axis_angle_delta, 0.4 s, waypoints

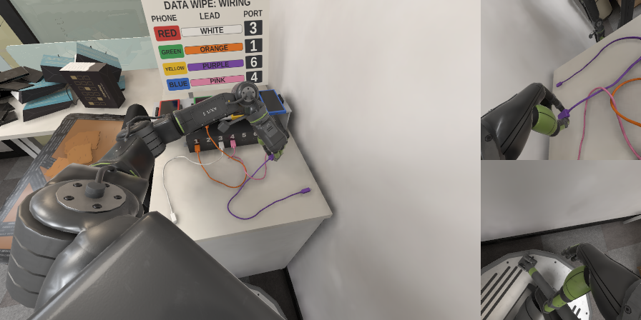R 43 -219 411, 13 57 -81, 9 -82 -57, 96, tips 15 -12 123, 21 106 124, 4 106 125, -13 107 122, -28 104 102. L 488 216 947, 27 -6 -96, 25 97 1, 5, tips 15 -32 124, 15 -60 126, 7 -45 62, -10 -43 56, -22 -42 51. Base. Head 37 50. Camera 82 47 1434, 52 38 -77, 60 -80 0

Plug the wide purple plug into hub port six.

right position: 0.0 0.0 0.0; thumb: 0.0 0.0 0.0; index: 0.0 0.0 0.0; ring: 0.0 0.0 0.0
left position: 0.9 3.5 -0.1; rotation: 0.00 -0.02 1.00 26.3; gripper: 0.0; thumb: 0.2 -1.3 -0.4; index: 0.2 1.4 -0.4; middle: 0.0 0.0 0.0; ring: 0.0 0.0 0.0; little: 0.1 0.1 0.0
base: 0.0 0.0 0.0
